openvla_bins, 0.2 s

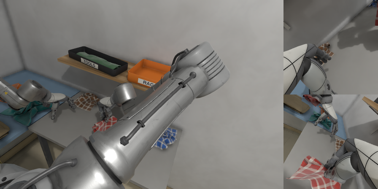R -185 120 798, -13 81 56, -75 -45 48, 2, tips 16 38 135, 25 55 136, 6 56 136, -11 53 132. L -440 100 898, -11 80 60, -54 45 -71, 104, tips 9 10 133, 25 -112 135, 6 -113 135, -11 -113 131. Base. Camera 752, 13 -81 -57

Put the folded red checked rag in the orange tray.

130 126 125 127 131 130 0 128 128 128 128 128 128 128 128 128 128 128 128 128 128 128 128 128 128 255 128 128 128 128 128 128 128 128 128 128 128 128 128 128 128
